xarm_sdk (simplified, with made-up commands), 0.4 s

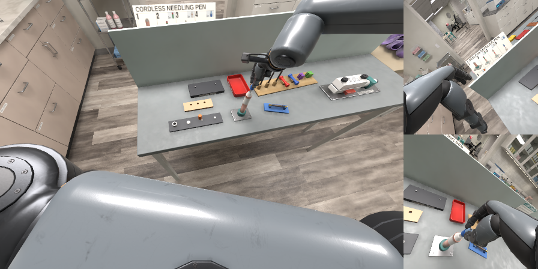R 551 -112 202, 3 -1 -100, 100 -2 3, 0, tips 17 36 124, 24 57 125, 6 44 66, -13 42 59. L 500 362 452, 0 0 -100, -97 -26 0, 96, tips 17 13 122, 29 -106 123, 6 -107 125, -18 -107 121. Base. Head 10 62. Camera 114 11 551, 47 8 -88, 17 -98 0
right.set_servo_cartesian([550.5, -112.2, 202.1, 178.1, 0.3, 88.7])
right.set_gripper_position(0)
right.move_thumb(16.7, 35.9, 123.6)
right.move_index(24.4, 57.0, 124.7)
right.move_middle(5.6, 44.4, 66.3)
right.move_ring(-13.4, 41.9, 59.2)
left.set_servo_cartesian([500.3, 361.8, 451.6, -179.8, -0.3, -74.8])
left.set_gripper_position(850)
left.move_thumb(16.9, 12.7, 122.0)
left.move_index(29.1, -106.0, 123.5)
left.move_middle(5.6, -106.9, 124.6)
left.move_ring(-18.0, -107.0, 121.0)
base.move(0.0, 0.0, 0.0)
head.move(10.0, 61.7)

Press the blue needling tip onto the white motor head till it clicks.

right.set_servo_cartesian([550.8, -112.2, 190.8, 177.1, -0.4, 88.7])
right.set_gripper_position(1)
right.move_thumb(18.2, 44.9, 121.1)
right.move_index(23.4, 48.1, 121.8)
right.move_middle(5.6, 44.6, 63.8)
right.move_ring(-13.4, 42.7, 57.3)
head.move(10.0, 61.6)
